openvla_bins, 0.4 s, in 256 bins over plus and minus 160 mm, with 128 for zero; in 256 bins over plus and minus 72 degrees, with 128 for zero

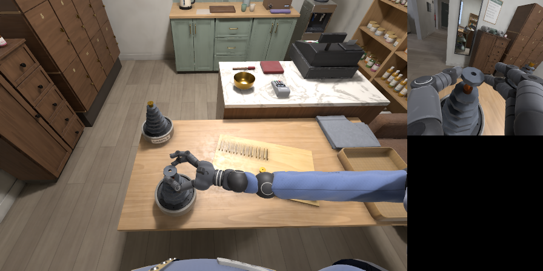R -126 138 743, -95 -10 31, 23 -86 45, 57, tips 0 -39 176, 15 53 178, -15 30 176. Base. Head 0 50. Camera 1728, 0 -64 -77

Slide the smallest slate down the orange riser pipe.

127 133 132 128 128 128 71 128 128 128 128 128 128 128 128 128 128 128 128 128 128
